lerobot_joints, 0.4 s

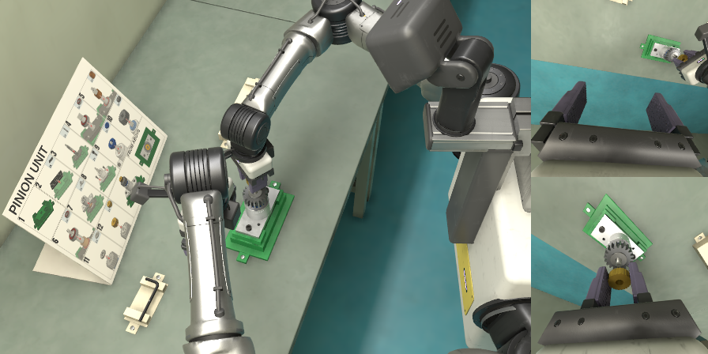R joints 79 53 -89 116 81 -86 -152, 460 -237 179, 0 0 -100, 58 -82 0, 30. L joints 99 19 -78 97 98 -99 -117, 492 6 399, 4 -8 -100, -29 -96 6, 94. Torso joints 451. Base. Camera 319 497 1285, 9 -55 -83, -100 -6 -6
{"right_j1.pos": 79.0, "right_j2.pos": 52.7, "right_j3.pos": -89.1, "right_j4.pos": 115.7, "right_j5.pos": 80.6, "right_j6.pos": -85.8, "right_j7.pos": -151.9, "right_grip.pos": 32, "left_j1.pos": 98.6, "left_j2.pos": 18.6, "left_j3.pos": -78.0, "left_j4.pos": 96.6, "left_j5.pos": 98.4, "left_j6.pos": -98.8, "left_j7.pos": -116.9, "left_grip.pos": 100, "t1.pos": 450.8, "forward.pos": 0.0, "left.pos": 0.0, "turn_left.pos": 0.0}

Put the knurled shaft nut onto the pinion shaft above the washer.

{"right_j1.pos": 78.1, "right_j2.pos": 52.5, "right_j3.pos": -89.5, "right_j4.pos": 115.6, "right_j5.pos": 79.6, "right_j6.pos": -85.0, "right_j7.pos": -153.6, "right_grip.pos": 0, "left_j1.pos": 98.6, "left_j2.pos": 18.6, "left_j3.pos": -78.0, "left_j4.pos": 96.6, "left_j5.pos": 98.4, "left_j6.pos": -98.8, "left_j7.pos": -116.9, "left_grip.pos": 100, "t1.pos": 450.9, "forward.pos": 0.0, "left.pos": 0.0, "turn_left.pos": 0.0}
